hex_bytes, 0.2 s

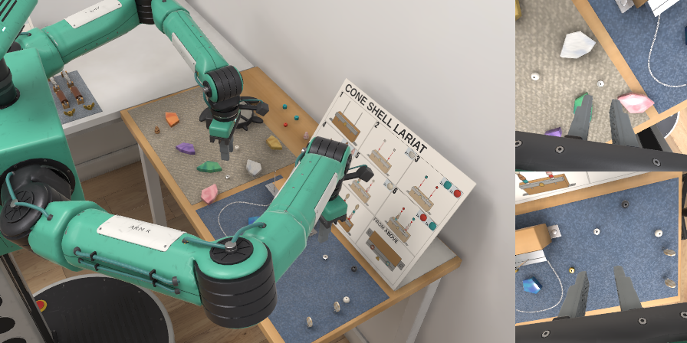R 135 898 742, 0 100 -1, 48 0 -88, 32. L -70 928 1021, 1 100 0, -25 0 -97, 23. Base. Camera 1025, 1 70 72, 100 -1 0

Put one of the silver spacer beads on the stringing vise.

8F17DF9D47FA7FE7EFB4A7D58119AA8027FC901CB0800800800
